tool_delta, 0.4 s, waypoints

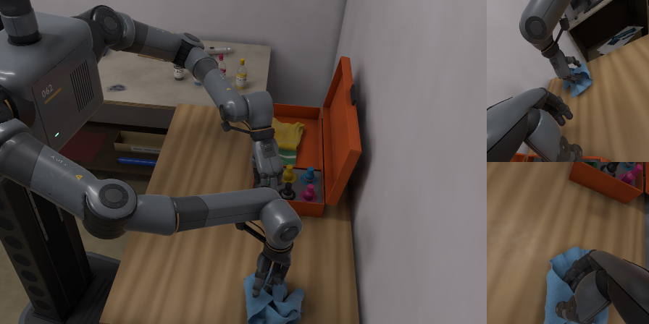R 79 977 625, -30 79 -53, 39 61 69, 28, tips 16 25 124, 26 69 125, 6 69 125, -13 40 67. L 86 901 889, -1 100 1, -36 -1 93, 43, tips 16 -17 124, 26 -77 125, 6 -77 125, -13 -40 67. Base. Camera 1027, 3 67 74, 100 -4 0

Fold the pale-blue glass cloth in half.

R501498502500500500501t501500500i500500499m500501499r500500500 L510476503501500499499t500500500i500500501m500501500r500500500 B500500500
